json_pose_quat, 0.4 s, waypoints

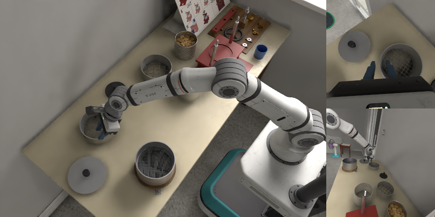R 653 461 855, 23 41 -89, 88 -48 0, 30. Camera 170 702 1879, 31 -41 -86, -76 -65 4
{"arm": {"position": [0.653, 0.461, 0.855], "rotation": [0.120, -0.836, -0.494, -0.207], "gripper": 0.030}}

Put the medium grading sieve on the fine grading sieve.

{"arm": {"position": [0.653, 0.466, 0.809], "rotation": [0.118, -0.849, -0.470, -0.211]}}
